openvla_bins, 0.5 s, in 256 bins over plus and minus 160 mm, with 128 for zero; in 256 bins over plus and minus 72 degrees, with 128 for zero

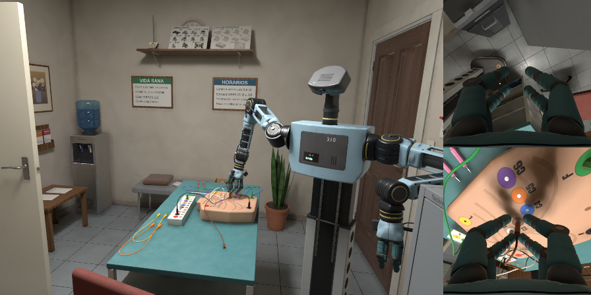R 64 259 1697, -26 96 4, 68 21 -70, 17, tips 18 -17 131, 19 17 131, -19 8 130, -19 -9 130. L 501 342 847, 6 99 13, -62 14 -77, 24, tips 19 20 131, 19 -20 131, -19 -20 131, -19 20 131. Base. Camera 693, 2 -98 -19

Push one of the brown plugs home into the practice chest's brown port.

126 137 130 128 128 128 39 128 128 128 128 128 128 128 124 125 128 131 125 128 128 128 128 128 128 54 128 128 128 128 128 128 128 128 128 128 128 128 128 128 128
